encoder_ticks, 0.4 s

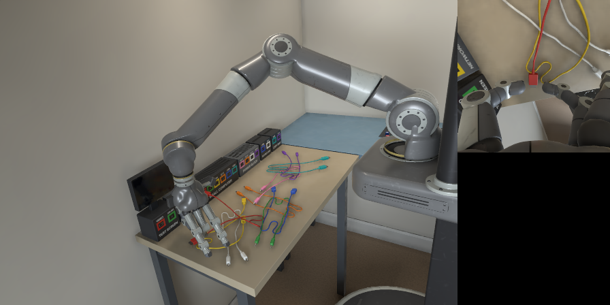R joints -12 59 46 84 -66 67 -114, 540 413 38, 0 0 -100, -97 25 0, 30, tips 0 -28 158, 30 125 157, 0 26 161, -30 125 157. Torso joints 747. Base. Camera -143 940 653, 63 -67 -40, -76 -64 -13
1912,2724,2568,3002,1299,2812,751,30,0,-28,158,30,125,157,0,26,161,-30,125,157,747,0,0,2048

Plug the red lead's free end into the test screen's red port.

1907,2705,2563,3002,1299,2831,749,30,0,-28,157,30,125,156,0,26,161,-30,125,157,747,0,0,2048
